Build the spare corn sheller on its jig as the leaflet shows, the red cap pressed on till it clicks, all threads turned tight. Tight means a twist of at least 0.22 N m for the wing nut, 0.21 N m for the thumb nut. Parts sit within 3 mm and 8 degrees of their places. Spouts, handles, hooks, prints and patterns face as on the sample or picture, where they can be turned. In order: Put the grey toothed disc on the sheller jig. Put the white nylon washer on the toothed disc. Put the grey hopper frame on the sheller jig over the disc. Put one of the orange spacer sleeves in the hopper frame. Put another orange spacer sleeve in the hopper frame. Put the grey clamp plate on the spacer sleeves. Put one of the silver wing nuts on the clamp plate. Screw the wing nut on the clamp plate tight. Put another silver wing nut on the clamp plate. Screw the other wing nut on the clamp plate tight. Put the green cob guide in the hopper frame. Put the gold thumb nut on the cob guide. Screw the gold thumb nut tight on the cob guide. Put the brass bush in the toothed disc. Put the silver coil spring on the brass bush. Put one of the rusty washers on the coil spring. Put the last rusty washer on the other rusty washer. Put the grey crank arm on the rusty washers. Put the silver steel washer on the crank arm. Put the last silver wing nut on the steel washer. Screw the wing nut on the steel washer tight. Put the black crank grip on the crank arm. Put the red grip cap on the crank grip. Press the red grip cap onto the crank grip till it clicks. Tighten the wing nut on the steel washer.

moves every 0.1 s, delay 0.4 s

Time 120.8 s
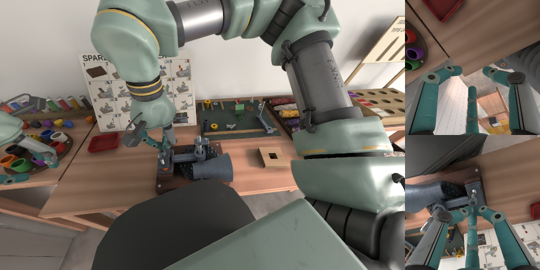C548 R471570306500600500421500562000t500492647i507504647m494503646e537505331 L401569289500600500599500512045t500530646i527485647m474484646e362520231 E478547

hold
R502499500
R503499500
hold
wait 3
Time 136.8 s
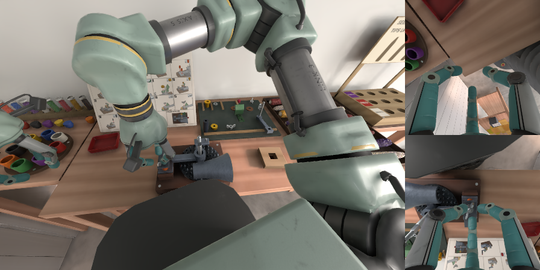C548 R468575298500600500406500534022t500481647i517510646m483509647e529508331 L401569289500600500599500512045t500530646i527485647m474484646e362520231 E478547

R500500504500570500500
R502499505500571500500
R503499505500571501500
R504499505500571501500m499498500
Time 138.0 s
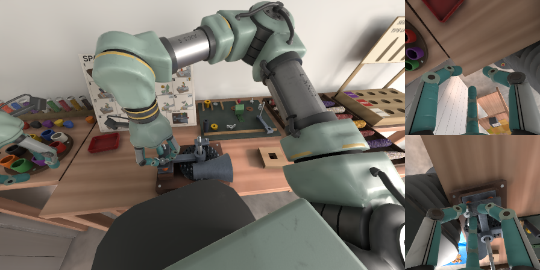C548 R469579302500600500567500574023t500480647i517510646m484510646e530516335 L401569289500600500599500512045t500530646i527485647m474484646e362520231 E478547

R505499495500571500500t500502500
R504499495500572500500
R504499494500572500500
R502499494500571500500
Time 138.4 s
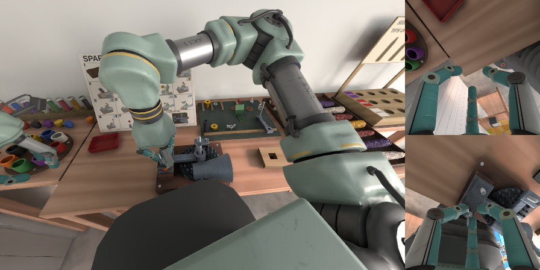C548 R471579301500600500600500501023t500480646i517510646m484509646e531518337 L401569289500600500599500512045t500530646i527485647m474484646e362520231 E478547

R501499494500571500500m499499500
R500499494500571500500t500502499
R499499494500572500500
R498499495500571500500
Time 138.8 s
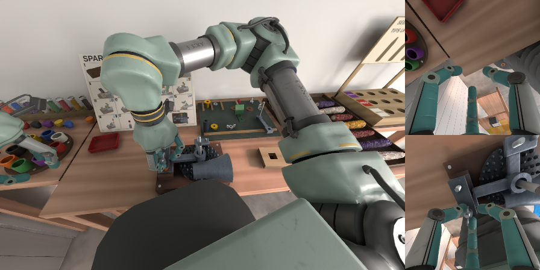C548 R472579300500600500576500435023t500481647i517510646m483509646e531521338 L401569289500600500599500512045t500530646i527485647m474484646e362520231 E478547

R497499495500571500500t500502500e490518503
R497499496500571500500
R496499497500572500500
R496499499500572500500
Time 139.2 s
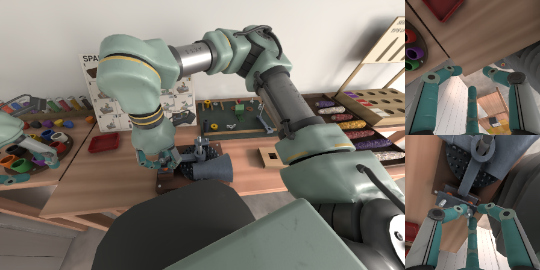C548 R471579298500600500494500400023t500481646i517510646m483510647e529525338 L401569289500600500599500512045t500530646i527485647m474484646e362520231 E478547

R497499499500559500500t500501499
R499499500500537500500m500499500
hold
hold
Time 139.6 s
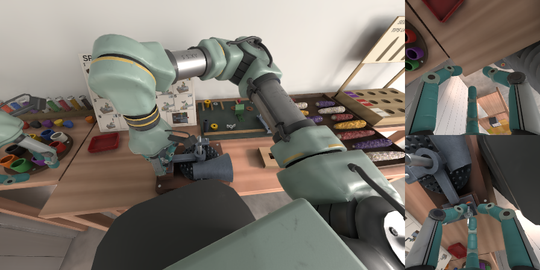C548 R470579297500600500423500437022t500482647i517510646m483510647e525530339 L401569289500600500599500512045t500530646i527485647m474484646e362520231 E478547

Rt500501500m500498500
Rt500501500
R502498499500496500500t500499500
R503494499500477500500t500499500
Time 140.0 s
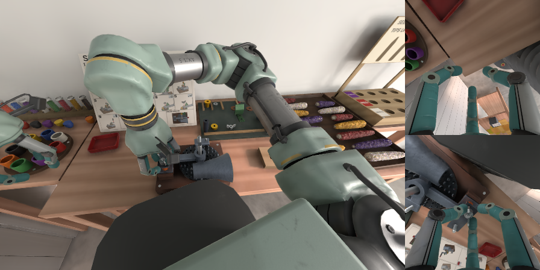C548 R469579297500600500403500475022t500482646i517510646m483510647e523533339 L401569289500600500599500512045t500530646i527485647m474484646e362520231 E478547

R505488499500455500500m500497500
R506484500500438501500
R507483501500431501500m501500500
R506488502500430500500
R504493502500429500500m500502500
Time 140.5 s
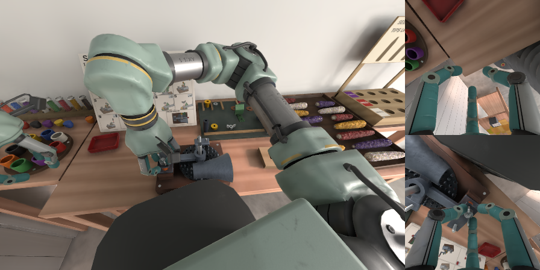C548 R469579297501600500405501469023t500481647i517510646m483510647e523533339 L401569289500600500599500512045t500530646i527485647m474484646e362520231 E478547

R503497503500429500500m500501500
R502499503500429500500
R501499503500429500500
R501499502500429500500
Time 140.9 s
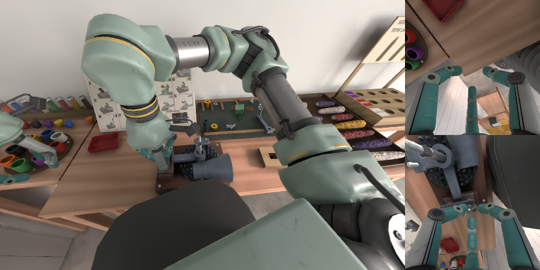C548 R471574298500600500451500413022t500481647i517510646m484508647e527524338 L401569289500600500599500512045t500530646i527485647m474484646e362520231 E478547

R500499502500429500500
R500499501500429500500
R500499501500429501500
R501499501500429501500
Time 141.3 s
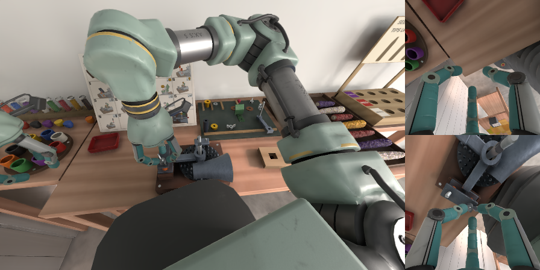C548 R471574299500600500531500405023t500481647i517510646m484509647e529520337 L401569289500600500599500512045t500530646i527485647m474484646e362520231 E478547

R501499500500428501500
R501498500501429500500
R501498500500429500500
R501499500500429500500
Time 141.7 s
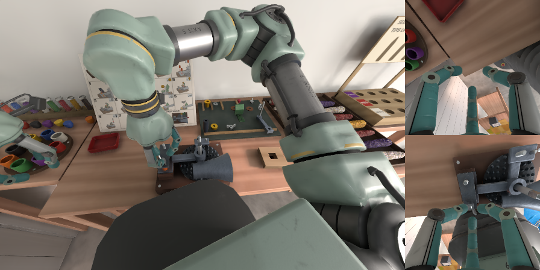C548 R471574299501600500591499458023t500481647i517510646m484509647e530516336 L401569289500600500599500512045t500530646i527485647m474484646e362520231 E478547

R502499501500429500500
R502499502500429500500
R502499502500429500500
R501499502500429500500
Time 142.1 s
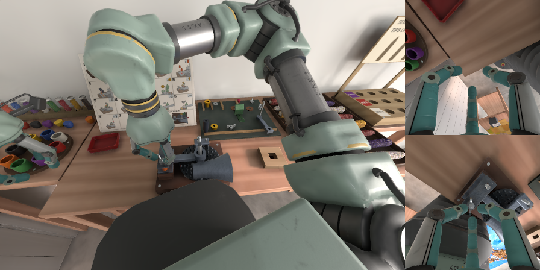C548 R470574300500600500593500538023t500481647i517510646m484509647e531514335 L401569289500600500599500512045t500530646i527485647m474484646e362520231 E478547

R500499502500428500500
R500499502500429500500
R499499502500429500500
R499499502500429500500
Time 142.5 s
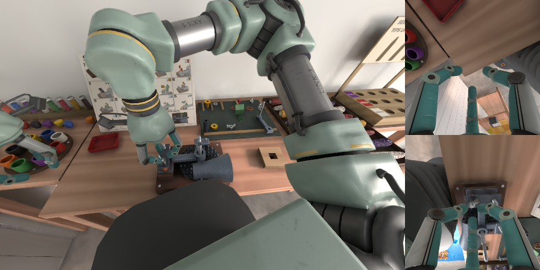C548 R471574300501600500536500593023t500481647i517510646m484509647e532512334 L401569289500600500599500512045t500530646i527485647m474484646e362520231 E478547

R497501502500429500500
R497504501500432500500
R497510500500451500500
R500514499500477500500
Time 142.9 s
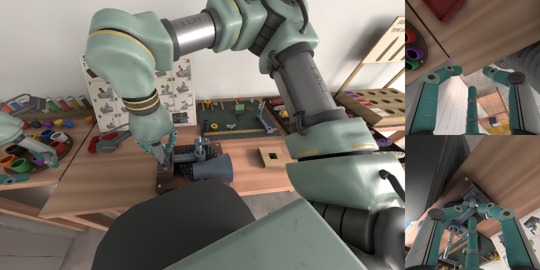C548 R470574301501600500456500590023t500481647i517510646m484509647e532510333 L401569289500600500599500512045t500530646i527485647m474484646e362520231 E478547

R503513499500514500500
R505509499500544500500
R506504499500563501500e503512506
R507501498500569501500e503512506
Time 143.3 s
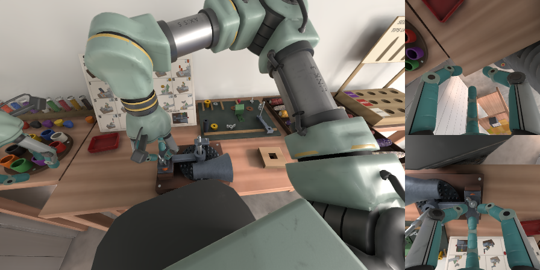C548 R469575302500600500406500534023t500481647i517510646m484509647e531510333 L401569289500600500599500512045t500530646i527485647m474484646e362520231 E478547

R507500497500571501500
R506499496500571500500
R505499495500571500500i498499500
R504499494500571500500
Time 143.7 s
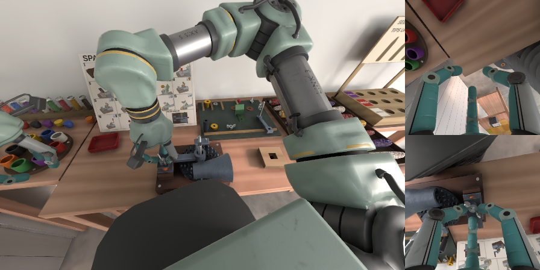C548 R470579302501600500421500562023t500481647i517510646m484509647e531513334 L401569289500600500599500512045t500530646i527485647m474484646e362520231 E478547

R502499494500571500500
R501499494500572500500
R500499494500572500500i497500500
R500499494500572500500
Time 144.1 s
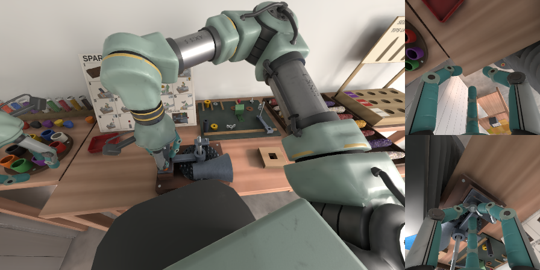C548 R471579301500600500491500600023t500481647i518510647m484509647e532516336 L401569289500600500599500512045t500530646i527485647m474484646e362520231 E478547

R499499495500571500500t500501500
R498499495500571501500i498500499
R497500496500571501500i498500499e492515503
R496500497500571500500e490516503
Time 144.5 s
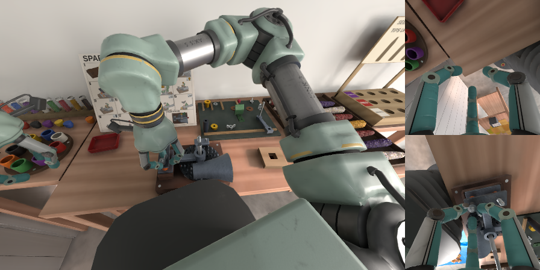C548 R472579299500600500567500574023t500481647i517509647m484509647e530518336 L401569289500600500599500512045t500530646i527485647m474484646e362520231 E478547

R496499498500571500500
R496499500500571500500
R496499501500572500500
R496500502500572500500
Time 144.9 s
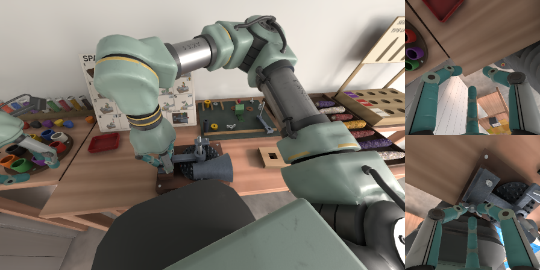C548 R471579297500600500600500501023t500481647i516509647m484509647e528521337 L401569289500600500599500512045t500530646i527485647m474484646e362520231 E478547

R497499502500572500500
R498499503500571500500
R499499504500571501500
R500499505500571501500e498519504
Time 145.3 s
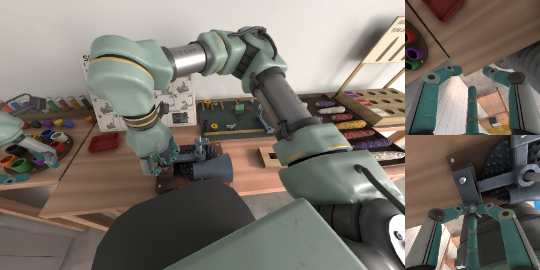C548 R469579297500600500569500428022t500481647i516510647m484509647e526526338 L401569289500600500599500512045t500530646i527485647m474484646e362520231 E478547

R501499505500571500500t500501499
R502499505500571500500i500500499
R503499505500571500500
R503499504500567500500
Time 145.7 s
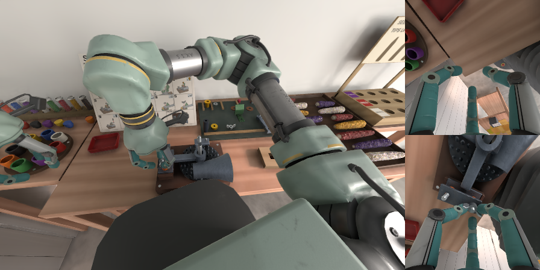C548 R467579298500600500494500400022t500481647i516510647m484509647e524530339 L401569289500600500599500512045t500530646i527485647m474484646e362520231 E478547

R503499502500548500500i499499500
R502499501500526500500t500499501
hold
hold
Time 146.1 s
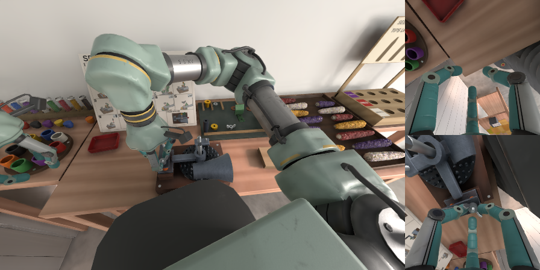C548 R467580300500600500423500437022t500482646i516510646m484509647e523536340 L401569289500600500599500512045t500530646i527485647m474484646e362520231 E478547

hold
R501494498500477500500i498499499
R500488496500455500500
R499483494500436500500
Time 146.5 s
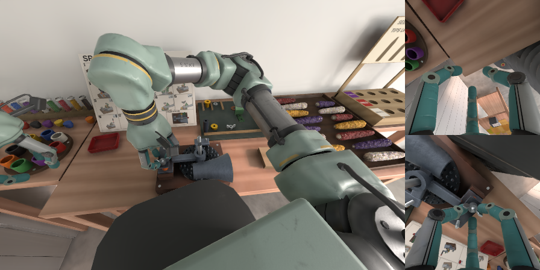C548 R468580301500600500403500474022t500481647i517510647m484509647e523539340 L401569289500600500599500512045t500530646i527485647m474484646e362520231 E478547

R500483494500431500500i500499500e502474495
R501488494500429500500i501500501e503479496
R503494495500429500500e504484497
R504498496500429500500e506486498
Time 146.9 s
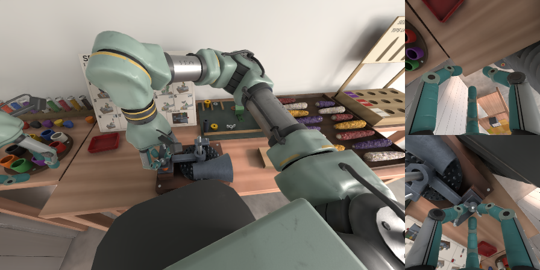C548 R468578301500600500410500456022t500481647i516510646m484509647e523536340 L401569289500600500599500512045t500530646i527485647m474484646e362520231 E478547

R504499497500429500500e507487498
R504498498500429500500e507488498
R504498498500429500500
R504498499500429500500
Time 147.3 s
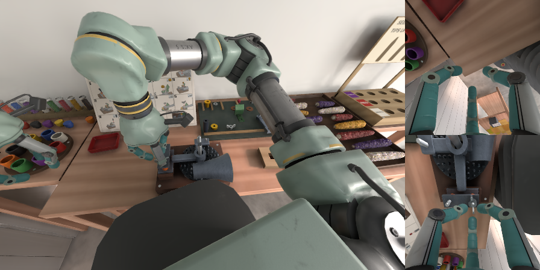C548 R467574299500600500470500405022t500481647i516509647m484509647e524528338 L401569289500600500599500512045t500530646i527485647m474484646e362520231 E478547

R503499499500429500500
R503499499500429500500
R503499499500429500500
R503499499500429500500
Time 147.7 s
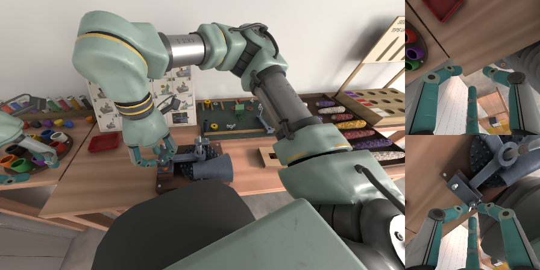C548 R468574298500600500549500413022t500481647i517509647m484509647e526523337 L401569289500600500599500512045t500530646i527485647m474484646e362520231 E478547

R502499500500429500500
R502499499500429500500
R502499499500429500500
R502499498500429500500
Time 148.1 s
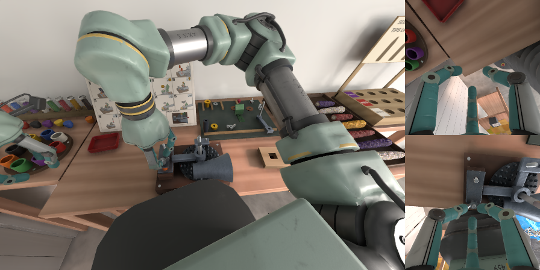C548 R469574298500600500597500477022t500481647i517509647m484509647e527519336 L401569289500600500599500512045t500530646i527485647m474484646e362520231 E478547

R503499498500429500500
R503499498500428500500
R504499498499428500500e503498500
R504498499500429500500e503498500
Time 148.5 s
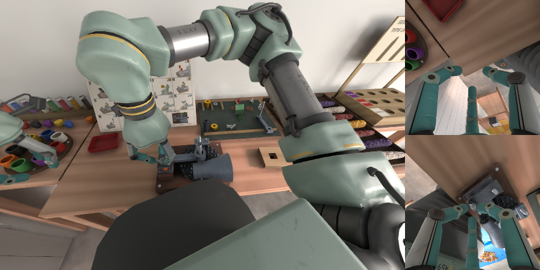C548 R469574298500600500588499547022t500481647i517509647m484509647e528516335 L401569289500600500599500512045t500530646i527485647m474484646e362520231 E478547

R504499500500429500500
R505499500500429500500
R505499500500429500500
R505501501500429500500
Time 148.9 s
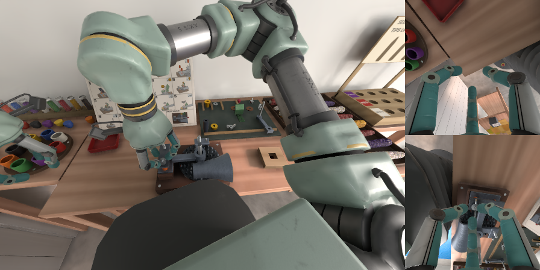C548 R470574298500600500515500599022t500481647i517509647m484509647e529513334 L401569289500600500599500512045t500530646i527485647m474484646e362520231 E478547

R504504503500433500500
R503510503500452500500
R502514501500477500500
R501513498500513500500
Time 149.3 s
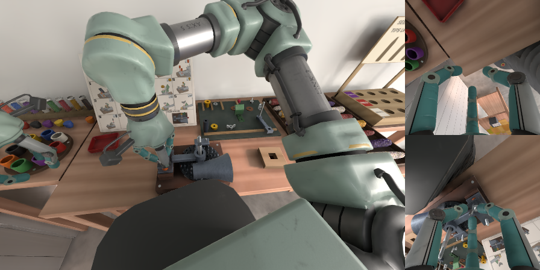C548 R471574298500600500438500578022t500481647i517509647m484509647e531512334 L401569289500600500599500512045t500530646i527485647m474484646e362520231 E478547

R500509496500542500500
R498504495500562500500
R497501495500569500500
R497500496500570500500
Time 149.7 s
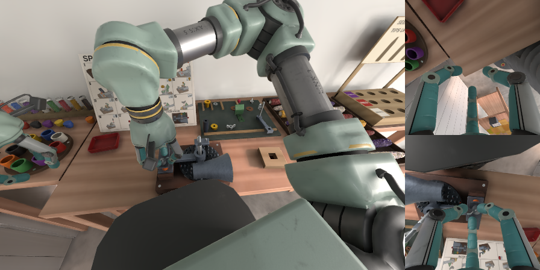C548 R472577299500600500404500529022t500481647i517509647m484509647e532513334 L401569289500600500599500512045t500530646i527485647m474484646e362520231 E478547

R496499497500570500500
R496499499500570500500i499502500e493512503
R496499500500570500500
R496499501500570501500
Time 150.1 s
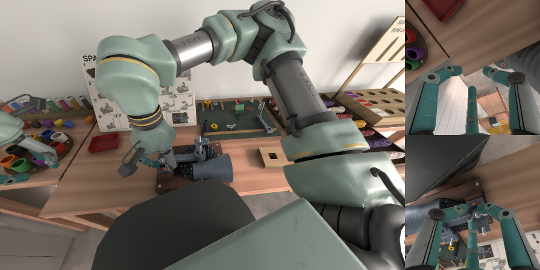C548 R471580298500600500435500576023t500481647i517509647m483510647e530515335 L401569289500600500599500512045t500530646i527485647m474484646e362520231 E478547

R497499502500570501500m501498499
R497499503500570500500i499503499
R498499503500570500500
R498499504500570500500
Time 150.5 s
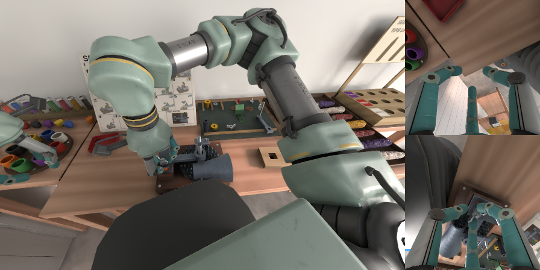C548 R469580297501600500510500600023t500481647i517508647m483510647e527519336 L401569289500600500599500512045t500530646i527485647m474484646e362520231 E478547

R499499504501570500500i499503500e498515505
R501499505500570500500e500515505
R502499505500570500500i499503501e500516505
R503499505500570500500
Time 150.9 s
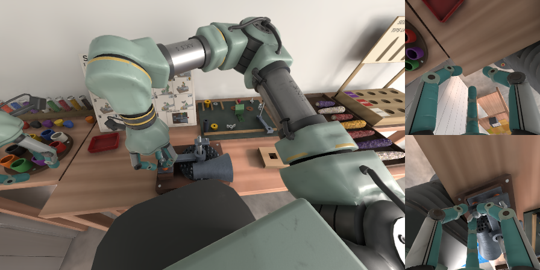C548 R468580298500600499579500562022t500481647i517508646m483509646e526522337 L401569289500600500599500512045t500530646i527485647m474484646e362520231 E478547

R504499504500570500500
R505499503500570500500i499503501
R506499503500570500500
R506499502500570500500
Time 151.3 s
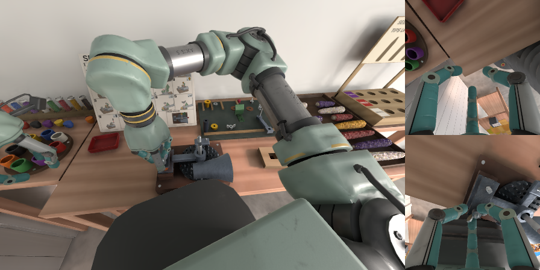C548 R467580300500600499599500486022t500481647i516509646m483509647e526526338 L401569289500600500599500512045t500530646i527485647m474484646e362520231 E478547

R507499501500571500500i500503500
R507499499500571500500m502500500e498519503
R507500498500570500500e497521503
R506500497500570500500e494523502
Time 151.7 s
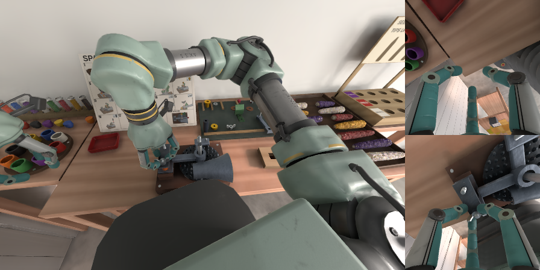C548 R468580301500600500566500425022t500481647i516509647m483509647e526531339 L401569289500600500599500512045t500530646i527485647m474484646e362520231 E478547

R506499497500570500500m502499499
R505499495500570500500
R505499495500566500500
R503499496500547500500i500502500m502498499
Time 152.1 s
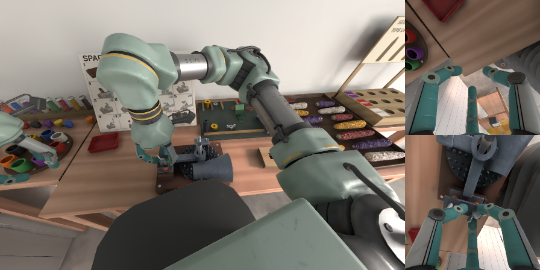C548 R470580302500600500480500402023t500481647i516510647m483510647e526536340 L401569289500600500599500512045t500530646i527485647m474484646e362520231 E478547

R502499498500526500500
hold
hold
hold
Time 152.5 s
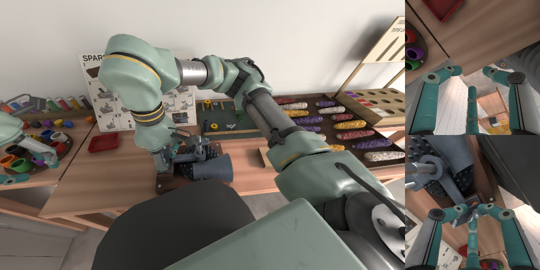C548 R471580301500600500416500446023t500481647i516510647m483510647e524543341 L401569289500600500599500512045t500530646i527485647m474484646e362520231 E478547

R500494501500477500500m502497499
R499489502500454500500
R498484503500436500500
R498483503500431500500i500499501m500500499
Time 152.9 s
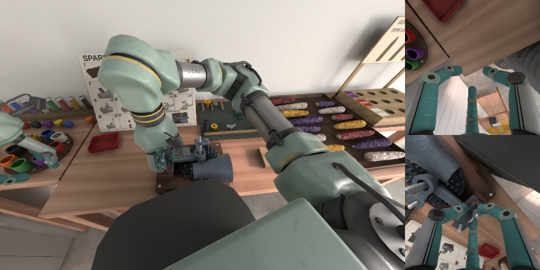C548 R472580300500600500406500466023t500481647i516510646m484510647e523544341 L401569289500600500599500512045t500530646i527485647m474484646e362520231 E478547

R497487502500430500500i501498500m499501500e506475497
R496492501500430500500i500498500
R496497500500430500500m499501501
R495499499500430500500
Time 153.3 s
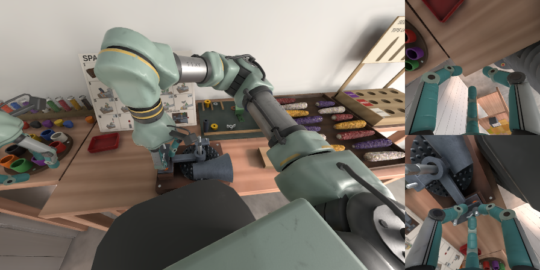C548 R471577301500600500426500432022t500481647i516512647m485508646e525539340 L401569289500600500599500512045t500530646i527485647m474484646e362520231 E478547

R496499498500430500500
R496499497500430500500
R497499496500429501500
R498499495500429501500e499489496
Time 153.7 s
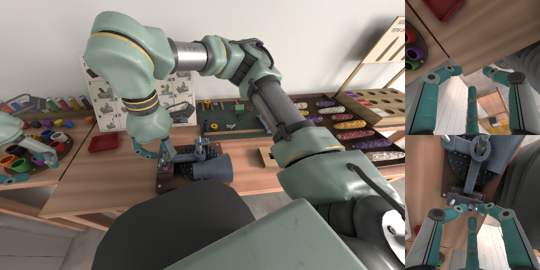C548 R469574302500600500498500400022t500481647i516510647m484509646e526531339 L401569289500600500599500512045t500530646i527485647m474484646e362520231 E478547

R499499494500429500500e499491497
R500499494500430500500e499492497
R501499494500430500500e500491497
R502499494500430500500e501491497
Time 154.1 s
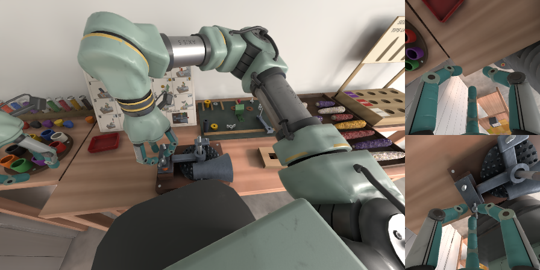C548 R468574301500600500564500423022t500481647i516510647m484509647e526525338 L401569289500600500599500512045t500530646i527485647m474484646e362520231 E478547

R503501494500430500500
R504504495500433500500
R503510496500452500500
R502514498500477500500
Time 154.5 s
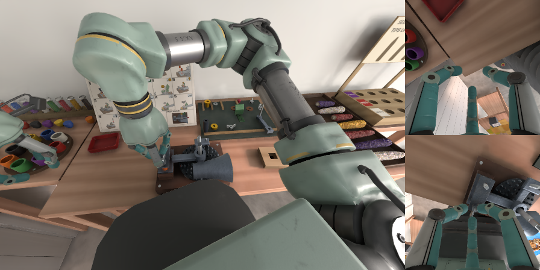C548 R467574299500600500600500504022t500481647i516510647m484509647e526521337 L401569289500600500599500512045t500530646i527485647m474484646e362520231 E478547

R501513500500511500500
R499509502500537501500
R499503503500554501500
R499501504500560501500
